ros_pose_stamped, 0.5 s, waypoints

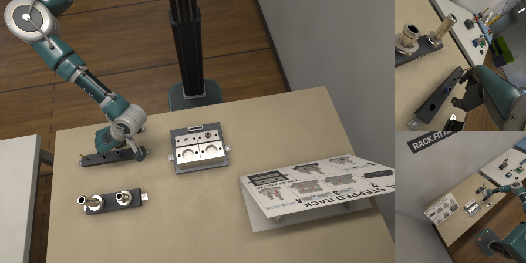R 527 -324 94, -20 -11 -97, 28 -96 5, 25, tips 15 19 124, 15 74 125, 7 43 74, -10 40 66, -21 39 59. Base. Camera 824 -29 869, -38 0 -93, 14 99 -5
pose: {position: {x: 0.5267, y: -0.3236, z: 0.0943}, orientation: {x: 0.984, y: 0.138, z: -0.108, w: 0.039}}
gripper: {position: 0.0250}
thumb: {thumb_x: 0.0151, thumb_y: 0.0189, thumb_z: 0.1244}
index: {index_x: 0.0151, index_y: 0.0744, index_z: 0.1252}
middle: {middle_x: 0.0066, middle_y: 0.0434, middle_z: 0.0739}
ring: {ring_x: -0.0097, ring_y: 0.0404, ring_z: 0.0657}
little: {little_x: -0.0211, little_y: 0.0388, little_z: 0.0594}
base: {forward: 0.0000, left: 0.0000, turn_left: 0.000}

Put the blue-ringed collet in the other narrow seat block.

pose: {position: {x: 0.5292, y: -0.3290, z: 0.0856}, orientation: {x: 0.984, y: 0.138, z: -0.104, w: 0.039}}
gripper: {position: 0.0247}
thumb: {thumb_x: 0.0157, thumb_y: 0.0188, thumb_z: 0.1244}
index: {index_x: 0.0150, index_y: 0.0738, index_z: 0.1252}
middle: {middle_x: 0.0066, middle_y: 0.0432, middle_z: 0.0734}
ring: {ring_x: -0.0098, ring_y: 0.0401, ring_z: 0.0654}
little: {little_x: -0.0210, little_y: 0.0386, little_z: 0.0589}
base: {forward: 0.0001, left: 0.0000, turn_left: 0.000}
